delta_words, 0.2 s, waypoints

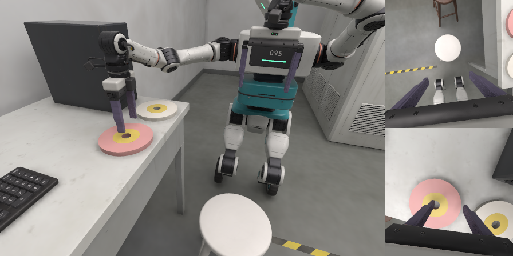R -226 346 603, 0 100 0, 13 0 99, 90. L 229 207 604, 0 100 0, -96 0 29, 128. Camera 1191, 1 52 85, 100 -1 0

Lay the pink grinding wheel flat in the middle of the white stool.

R right 9 away 3 tipaway 0 L right 0
